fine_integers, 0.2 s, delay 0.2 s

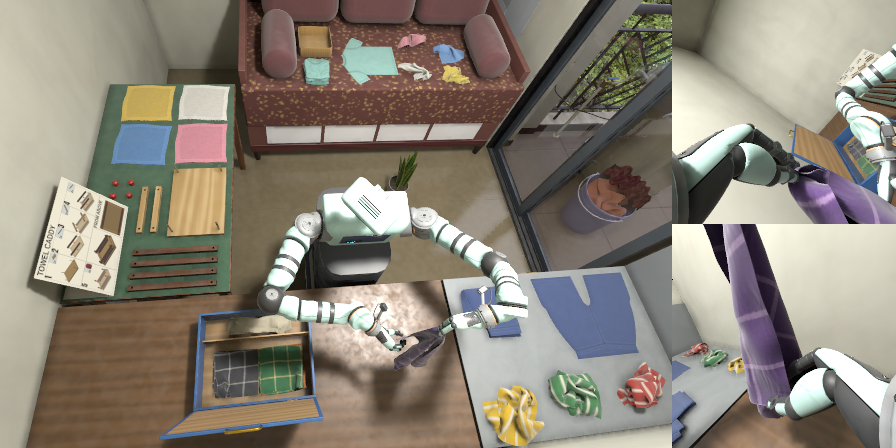R 518 81 264, -13 80 -59, 99 16 0, 9, tips 13 29 105, 17 52 105, 4 49 105. L 550 123 532, 20 -47 -86, -11 86 -50, 0, tips 12 -34 106, 21 -40 105, 4 -42 106. Base. Camera 715 -296 1580, -44 13 -89, 10 99 9
51783,8053,26402,-14977,-17639,-7604,927,1308,2885,10479,1741,5237,10510,370,4906,10540,54965,12282,53192,-2418,28711,-7596,0,1165,-3375,10568,2067,-4001,10483,374,-4154,10641,0,0,0

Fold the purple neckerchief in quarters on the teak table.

51776,8022,26422,-14998,-17641,-7598,0,1315,3661,10485,1741,4551,10516,370,4256,10544,54959,12298,53200,-2416,28712,-7590,0,1443,-5453,9694,1607,-2969,10003,398,-3339,10241,0,2,0
